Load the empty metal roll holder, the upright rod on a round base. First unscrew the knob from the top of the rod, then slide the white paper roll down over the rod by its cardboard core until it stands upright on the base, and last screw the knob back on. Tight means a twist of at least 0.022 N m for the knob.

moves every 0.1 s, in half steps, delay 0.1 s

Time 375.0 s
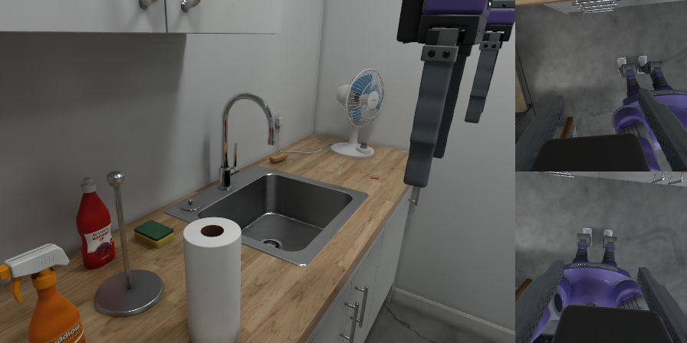C521 R587530390500600500555500584080e658529385 L543530331500600500555500584080e612529313

hold
R500494500e502494500 L500494500e500494500
R500482500e506480501 L498482502e506480499
R498476502e514468503 L498476502e514470499
R498484502e522472502 L498486502e523472496
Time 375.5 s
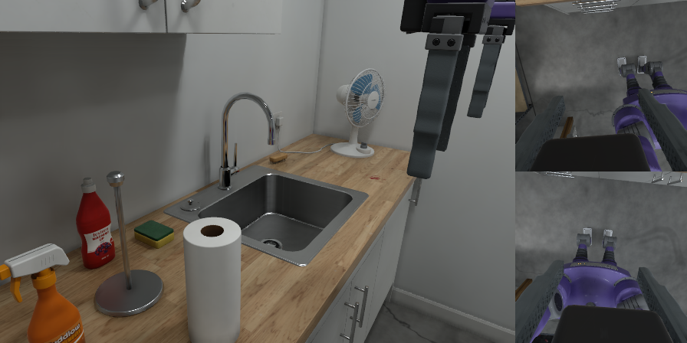C521 R587527390500600500555500584080e658526385 L543526331500600500555500584080e612526313

R500498500e518486501 Le519486497
hold
R505500497
hold
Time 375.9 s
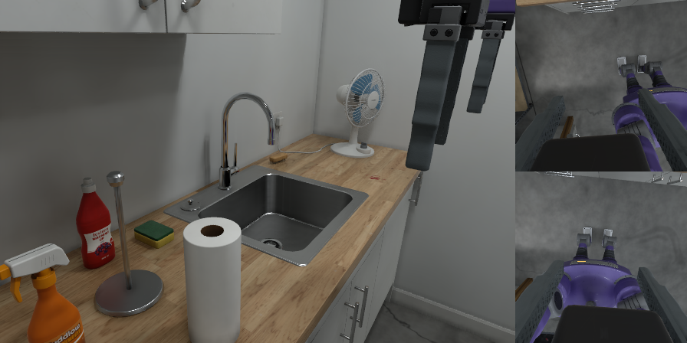C521 R587526389500600500555500584080e661524385 L544526331500600500555500584080e615524313

hold
R487506502500504502500
R478512500500508502500
R460522499497514504500 L502500498
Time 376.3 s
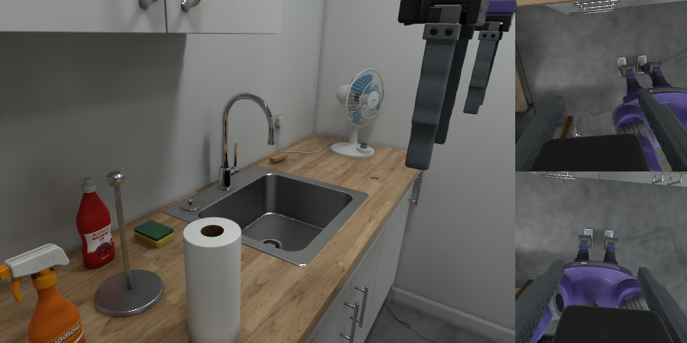C521 R585528390499600500557501582080e661524385 L543526331500600500555500584080e615524313

R439534499497520506496
R421544500497524508500
R411548498494528509494
R407550497494530511500
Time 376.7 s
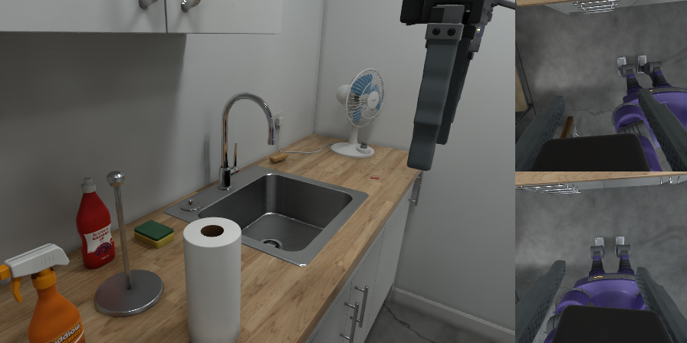C521 R569537389494600497570506571074e656525386 L543526331500600500555500584080e615524313

R407550499496530511500
R409552499496530511500
R407552499496530511496
R406550501494532511500
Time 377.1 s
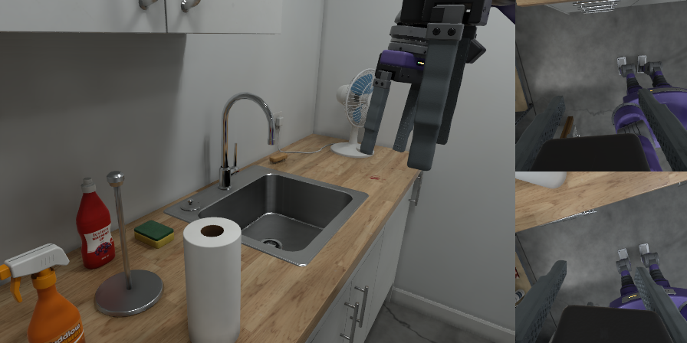C521 R549548389485599496584514553070e649527386 L543526331500600500555500584080e615524313

R407550499494532509500
R407550499496530509500
R407550499496530511496
R409550499496530511500
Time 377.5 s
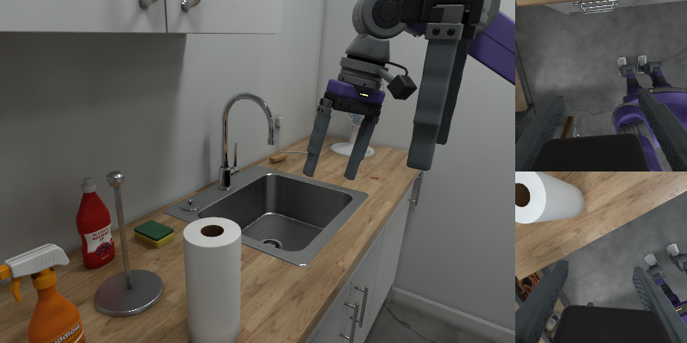C521 R529559389478597497592522531066e638532386 L543526331500600500555500584080e615524313

R408552501496530511500
R406552501494530511500
R409550499494530509497
R419544499496526509500
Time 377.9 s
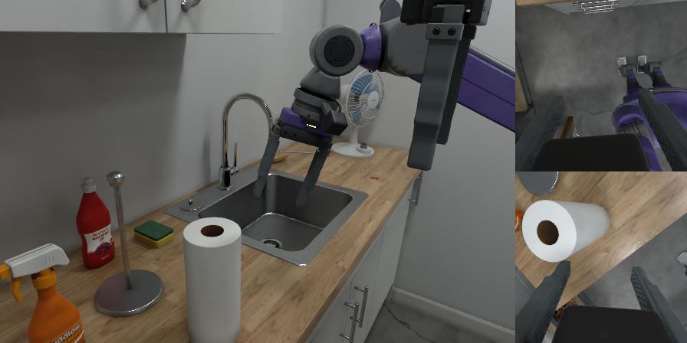C521 R509570389470596499595530509063e625540385 L543526331500600500555500584080e615524313

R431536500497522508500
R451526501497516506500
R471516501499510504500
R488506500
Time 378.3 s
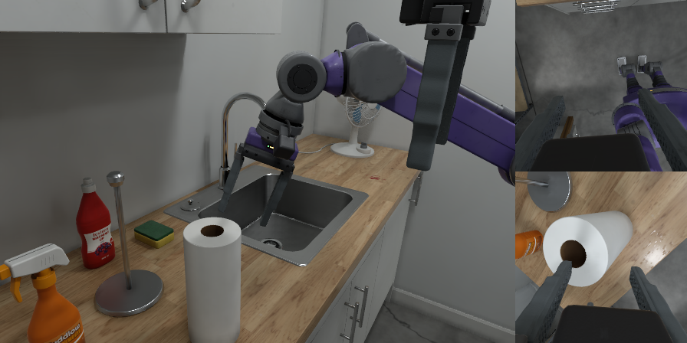C521 R498576389467594501594533496063e615548385 L543526331500600500555500584080e615524313

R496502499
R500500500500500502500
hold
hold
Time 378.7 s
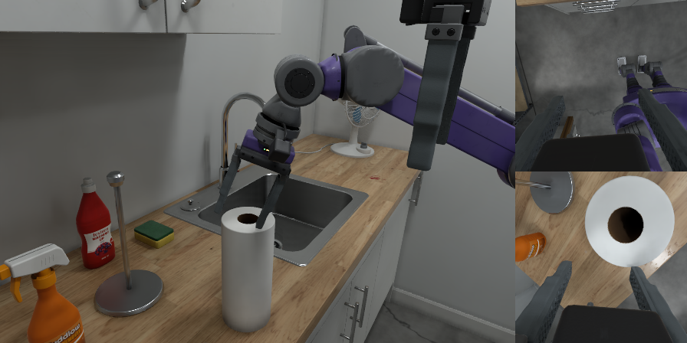C521 R497576389466594502594534496063e616547385 L543526331500600500555500584080e615524313

R505500505500500498500
R514502511499502494496
R527504519499504492500
R538504527500504488493
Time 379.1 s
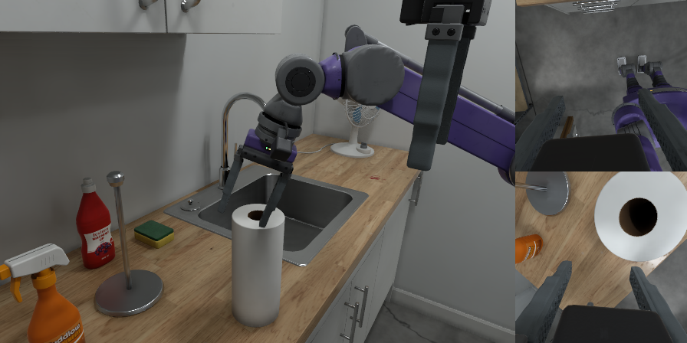C521 R500577391469595502595531494063e617546386 L543526331500600500555500584080e615524313

R541504532499506486500
R539504532499506486500
R530504524500504490500
R520502514499502494500
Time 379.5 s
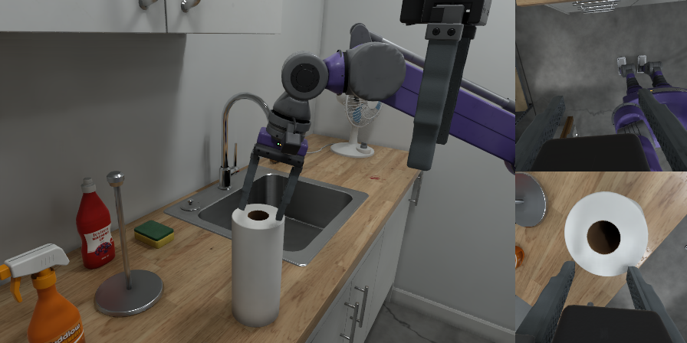C521 R508578397478597502597522491056e620544388 L543526331500600500555500584080e615524313

R511502506
R504500503
hold
hold
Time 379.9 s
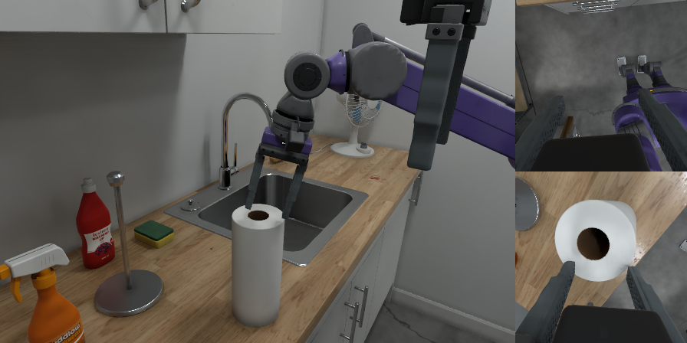C521 R509578398479598502597521490056e621543388 L543526331500600500555500584080e615524313

R505502505500502498500
R512502510499504494497
R519502516499504494500
R521502516499502494500
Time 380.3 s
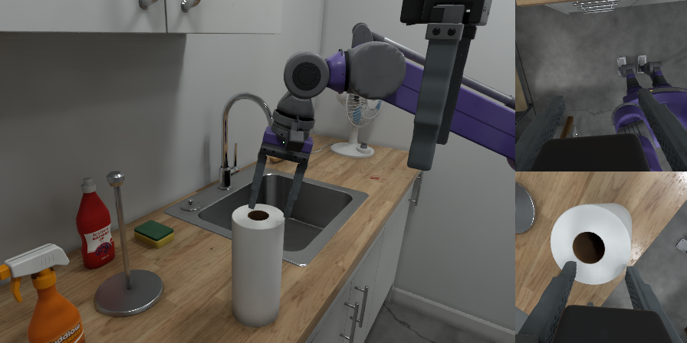C521 R512578400482598502598518488053e621543389 L543526331500600500555500584080e615524313

R519502516499502494500
R516500513499502494500
R509500508501502496500
hold
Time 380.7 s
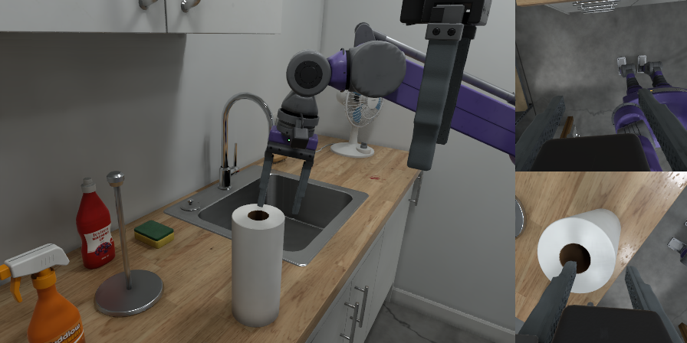C521 R515578403486599502598514487053e622543390 L543526331500600500555500584080e615524313

hold
hold
R498508500
R498516500
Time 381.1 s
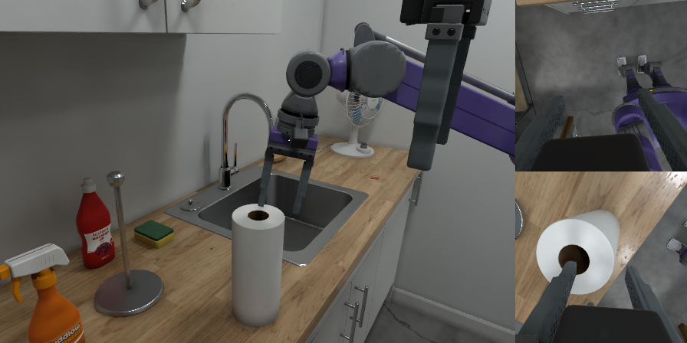C521 R515579403486599502598514487053e622543390 L543526331500600500555500584080e615524313

R498522500
R498528500
R498530502
R498528502
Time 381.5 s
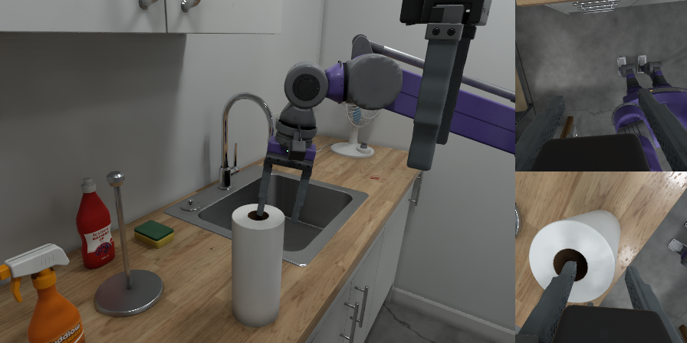C521 R514585403486599502598514487053e624541389 L543526331500600500555500584080e615524313

R498528500
R498528500
R498528500
R498528502
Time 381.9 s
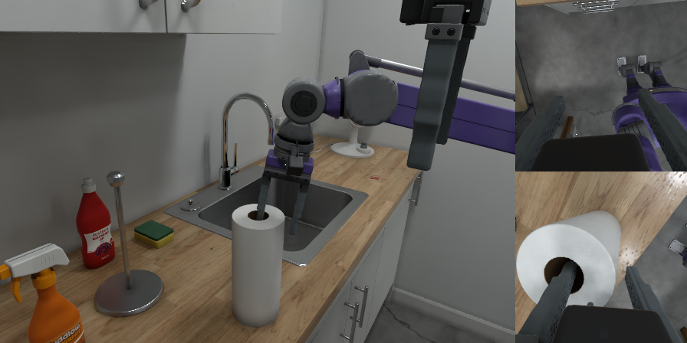C521 R514591403486599502598514487053e625540389 L543526331500600500555500584080e615524313

R498528502
R500528500500500498493
R506522499499500496500
R513514496499500494485
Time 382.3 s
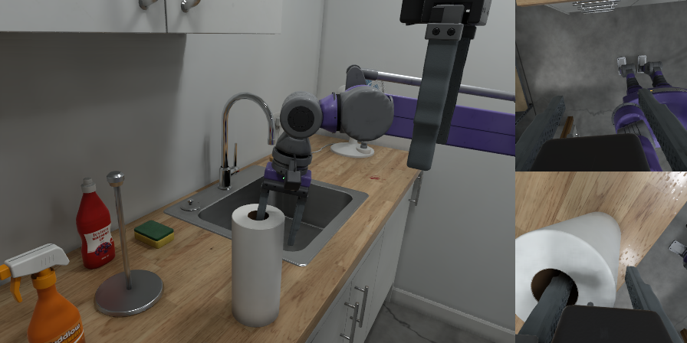C521 R514596403487599502598513487050e625540390 L543526331500600500555500584080e615524313

R519504497498500491500
R519498497498500491500
R512498500499500494500
hold
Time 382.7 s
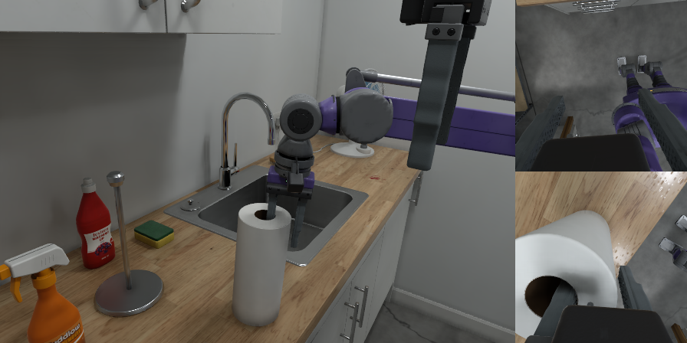C521 R518597402493600501599507487038e625540390 L543526331500600500555500584080e615524313

hold
R500500498500500500489
hold
hold
hold
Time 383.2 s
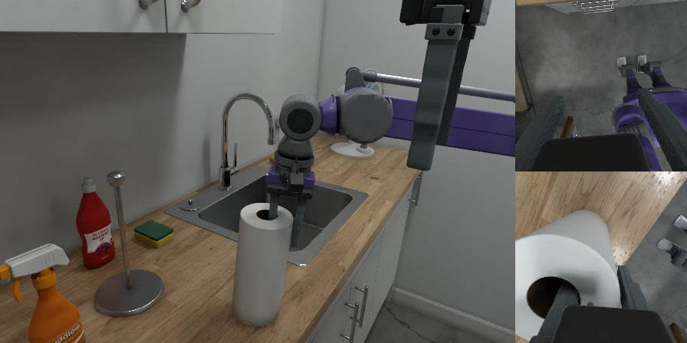C521 R518597402493600501599507487032e625540390 L543526331500600500555500584080e615524313

hold
R500500500500500500495
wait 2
R504492501 L491504506502500502497
R510482502 L481508515503500505500
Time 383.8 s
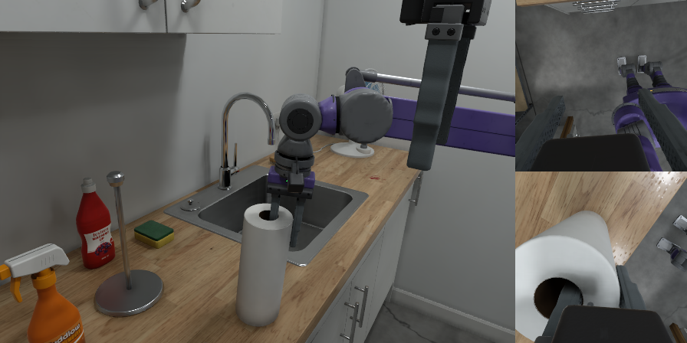C521 R518597402493600501599507487029e625540390 L543526331500600500555500584080e615524313

R521466506502502502500 L464516528506500509500
R534452514501506504500 L450522542510498514497
R548442529503510507500 L435528553511498518500
R559440543504512509500 L426532562512498521497
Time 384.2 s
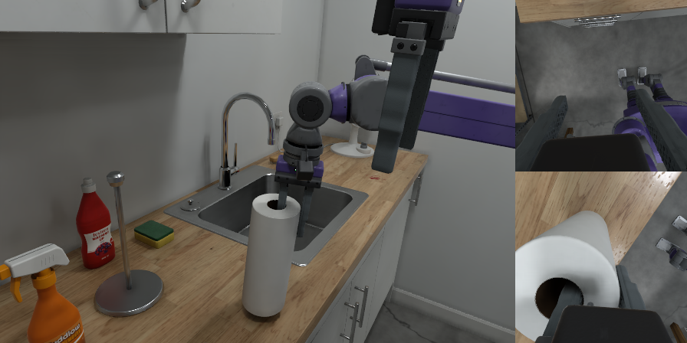C521 R523589404491600502598509484029e633535390 L534530338492600505554500584074e615524313

R566440551504514511500 L419532564514498521500
R568440553504516511500 L419532564514498523497
R568442553504516511500 L419532562514500523500
R567442555506516511500 L419532562514500523497
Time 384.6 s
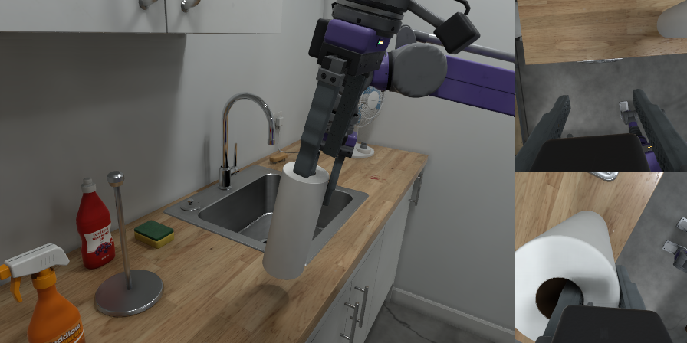C521 R537576416484598506595517473029e649527390 L517538352476596514553500585068e613524314

R567440555506516511500 L419532562514498523500
R567440555504516511500 L421532565514498523497
R568440553504516511500 L421532565514498523500
R568440553506516511500 L419532562514498523500
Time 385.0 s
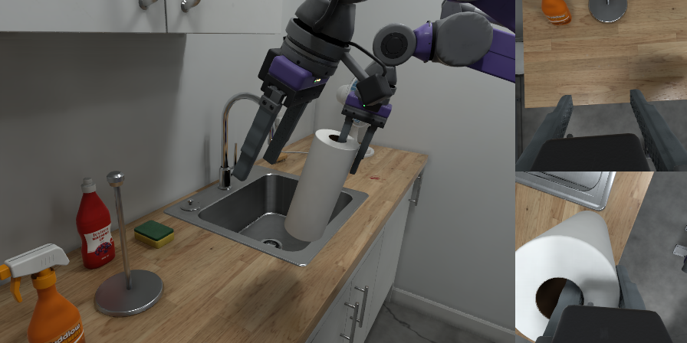C521 R552563428477597512589526463029e663524387 L499545366461589523552500585062e611525316

R567440555506516511500 L419530562514498521500
R567442555506516511500 L419530562514500521500
R567442555506516511500 L419530562514500523500
R567440555506516511500 L421530563514498523497
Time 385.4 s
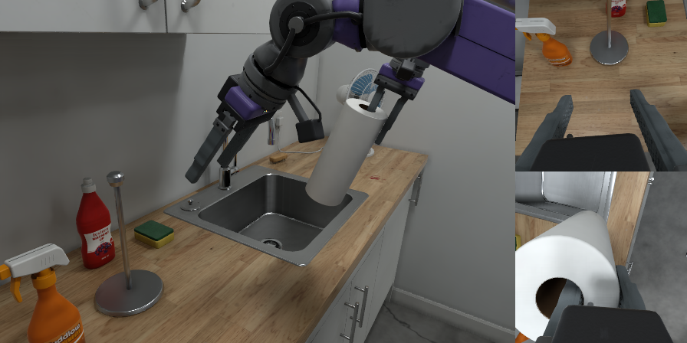C521 R566550439470594518582535454029e672523384 L482551379447579532551500586062e605527319

R566442553506516509500 L421530563512498523497
R558448547504514509500 L422530561512498523500
R544460537503510507500 L419530562514498523500
R528474523503508505500 L422530561514498523500
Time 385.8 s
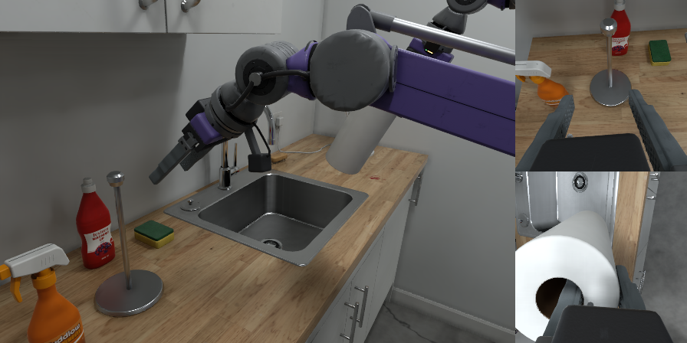C521 R580538450466591525573542447029e675523381 L465558393435566538550500587059e596531324

R512488510 L422530561512498523500
R504496503 L424528559512498523500
L431526554511498520500
L443522546509500516500
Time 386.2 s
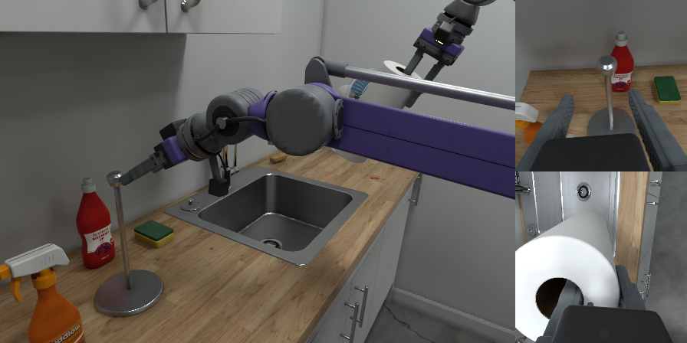C521 R582536452465590526572544445029e675523381 L448564406425550542549500587059e585538331

L460514531508500512500
L476508518504500509500
L490502508
hold
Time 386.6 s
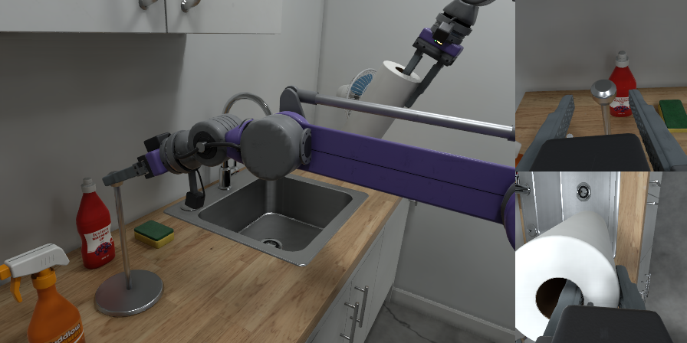C521 R582536452466590526572543445029e675523381 L440567412421542544549500587059e580542334

L500500500
hold
L500502500
L495504505
L486510512500500500493
